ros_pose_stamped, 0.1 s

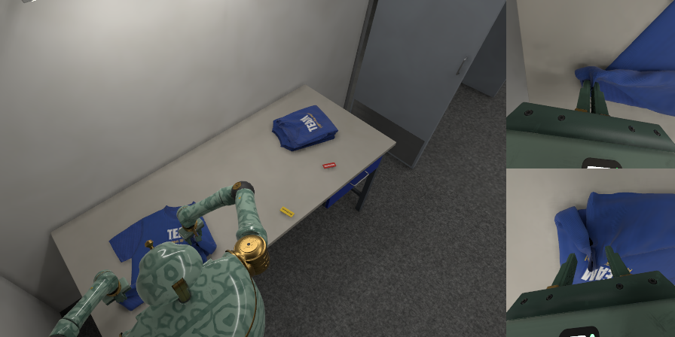R 443 -214 902, 0 -1 -100, -9 100 -1, 53. L 434 182 862, 2 0 -100, -2 -100 0, 4. Base. Camera -331 39 2342, 49 -40 -77, -65 -76 -3
right_pose: {position: {x: 0.4427, y: -0.2141, z: 0.9017}, orientation: {x: -0.045, y: 0.999, z: -0.004, w: 0.002}}
right_gripper: {position: 0.0530}
left_pose: {position: {x: 0.4336, y: 0.1823, z: 0.8624}, orientation: {x: 1.000, y: -0.011, z: 0.011, w: 0.000}}
left_gripper: {position: 0.0043}
base: {forward: 0.0000, left: 0.0000, turn_left: 0.000}

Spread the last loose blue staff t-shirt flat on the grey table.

right_pose: {position: {x: 0.4306, y: -0.2107, z: 0.9164}, orientation: {x: 0.022, y: 1.000, z: -0.004, w: -0.006}}
left_gripper: {position: 0.0000}
